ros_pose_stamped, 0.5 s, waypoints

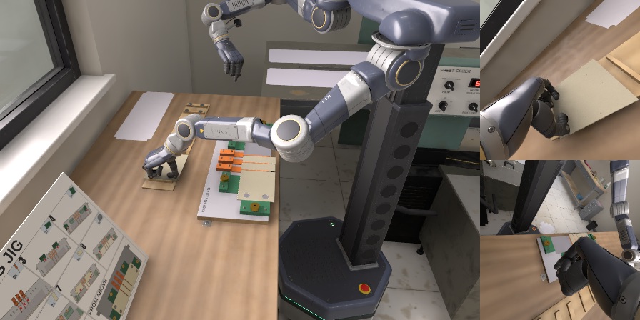R 390 -300 997, 0 0 -100, -50 87 0, 0, tips 21 44 81, 18 48 125, 6 44 75, -9 40 67, -23 39 60. L 678 44 830, -1 0 -100, -95 30 1, 19, tips 16 -23 106, 17 -69 107, 6 -44 72, -10 -40 64, -21 -39 58. Base. Camera 589 978 1578, -14 -79 -60, -99 17 1
right_pose: {position: {x: 0.3903, y: -0.3002, z: 0.9973}, orientation: {x: -0.258, y: 0.966, z: 0.001, w: 0.002}}
right_gripper: {position: 0.0000}
right_thumb: {thumb_x: 0.0208, thumb_y: 0.0443, thumb_z: 0.0805}
right_index: {index_x: 0.0175, index_y: 0.0478, index_z: 0.1246}
right_middle: {middle_x: 0.0059, middle_y: 0.0436, middle_z: 0.0748}
right_ring: {ring_x: -0.0095, ring_y: 0.0397, ring_z: 0.0666}
right_little: {little_x: -0.0226, little_y: 0.0391, little_z: 0.0596}
left_pose: {position: {x: 0.6782, y: 0.0436, z: 0.8301}, orientation: {x: 0.591, y: -0.807, z: -0.003, w: 0.001}}
left_gripper: {position: 0.0188}
left_thumb: {thumb_x: 0.0163, thumb_y: -0.0226, thumb_z: 0.1061}
left_index: {index_x: 0.0170, index_y: -0.0691, index_z: 0.1072}
left_middle: {middle_x: 0.0063, middle_y: -0.0437, middle_z: 0.0723}
left_ring: {ring_x: -0.0097, ring_y: -0.0400, ring_z: 0.0644}
left_little: {little_x: -0.0212, little_y: -0.0391, little_z: 0.0584}
base: {forward: 0.0000, left: 0.0000, turn_left: 0.000}

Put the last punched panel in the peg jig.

right_pose: {position: {x: 0.3906, y: -0.2997, z: 0.9978}, orientation: {x: -0.258, y: 0.966, z: 0.001, w: 0.002}}
right_thumb: {thumb_x: 0.0214, thumb_y: 0.0448, thumb_z: 0.0805}
right_index: {index_x: 0.0171, index_y: 0.0479, index_z: 0.1248}
right_middle: {middle_x: 0.0058, middle_y: 0.0435, middle_z: 0.0751}
right_ring: {ring_x: -0.0095, ring_y: 0.0397, ring_z: 0.0665}
right_little: {little_x: -0.0226, little_y: 0.0391, little_z: 0.0595}
left_pose: {position: {x: 0.6783, y: 0.0447, z: 0.8462}, orientation: {x: 0.591, y: -0.806, z: -0.009, w: 0.004}}
left_gripper: {position: 0.0144}
left_thumb: {thumb_x: 0.0165, thumb_y: -0.0248, thumb_z: 0.1057}
left_index: {index_x: 0.0174, index_y: -0.0649, index_z: 0.1060}
left_middle: {middle_x: 0.0063, middle_y: -0.0437, middle_z: 0.0694}
left_ring: {ring_x: -0.0097, ring_y: -0.0405, ring_z: 0.0620}
left_little: {little_x: -0.0213, little_y: -0.0400, little_z: 0.0549}
base: {forward: -0.0001, left: 0.0000, turn_left: -0.001}
